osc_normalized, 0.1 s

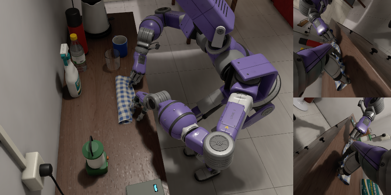R 433 -163 27, 43 -8 -90, 18 98 0, 17, tips 15 24 124, 15 70 125, 6 44 74, -10 40 66. L 469 28 25, 45 -8 -89, 16 99 -1, 54, tips 15 0 124, 15 -94 125, 6 -43 74, -10 -40 66. Base. Camera 654 746 985, -20 -62 -76, -95 30 0

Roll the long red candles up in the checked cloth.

[-0.039, -0.067, 0.076, 0.018, 0.087, 0.000, 0.65, 0.000, 0.000, 0.000, 0.000, 0.000, 0.000, 0.000, 0.000, 0.000, 0.000, 0.000, 0.000, 0.013, 0.001, 0.039, -0.020, 0.051, 0.137, -0.13, 0.000, 0.000, 0.000, 0.000, 0.000, 0.000, 0.000, 0.000, 0.000, 0.000, 0.000, 0.000, 0.000, 0.000, 0.000]
